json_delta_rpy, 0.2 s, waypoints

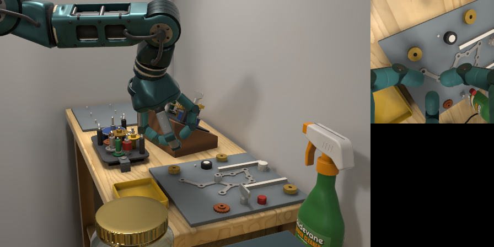R 451 56 78, 38 6 -93, 83 -46 31, 23, tips 0 -20 136, 17 10 136, -17 10 136. Base. Camera 458 -701 379, 1 95 -32, 100 -1 1

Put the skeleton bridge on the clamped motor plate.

{"arm": {"position": {"x": 10.9, "y": -3.7, "z": -2.5}, "rotation": {"roll": 4.9, "pitch": 3.5, "yaw": -16.0}, "grip": 0.15, "thumb": {"thumb_x": 0.0, "thumb_y": 0.4, "thumb_z": 0.1}, "index": {"index_x": -0.6, "index_y": -0.3, "index_z": -0.1}, "middle": {"middle_x": 0.6, "middle_y": -0.3, "middle_z": -0.1}}}
